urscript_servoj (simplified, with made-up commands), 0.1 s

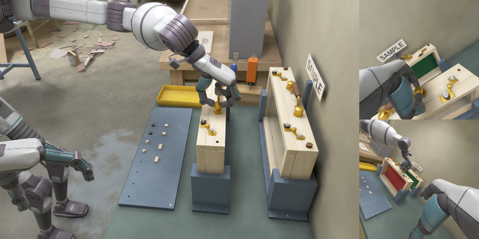R joints 74 99 -54 111 118 -34 -29, 620 -516 347, 25 15 -96, 84 46 29, 119, tips 21 -14 152, 30 130 154, 6 130 155. L joints 102 8 -73 66 43 -77 55, 932 -107 267, 0 0 -100, -100 0 0, 8, tips 25 -37 133, 27 -76 136, 9 -56 79. Torso joints 473. Base. Camera 952 -829 783, -16 77 -62, 99 15 -6
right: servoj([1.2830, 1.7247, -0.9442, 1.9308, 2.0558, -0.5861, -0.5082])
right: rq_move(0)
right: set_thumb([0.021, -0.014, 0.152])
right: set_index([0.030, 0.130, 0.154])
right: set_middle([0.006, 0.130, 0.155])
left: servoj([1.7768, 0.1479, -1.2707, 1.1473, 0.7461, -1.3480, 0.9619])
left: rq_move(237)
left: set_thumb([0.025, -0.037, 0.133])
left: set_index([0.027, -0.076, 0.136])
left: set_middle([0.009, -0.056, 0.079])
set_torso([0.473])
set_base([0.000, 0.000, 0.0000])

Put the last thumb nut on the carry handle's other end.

left: servoj([1.7752, 0.1479, -1.2709, 1.1471, 0.7447, -1.3466, 0.9625])
left: rq_move(255)
left: set_thumb([0.026, -0.042, 0.132])
left: set_index([0.027, -0.071, 0.133])
left: set_middle([0.009, -0.055, 0.079])
set_base([0.000, 0.000, -0.0001])
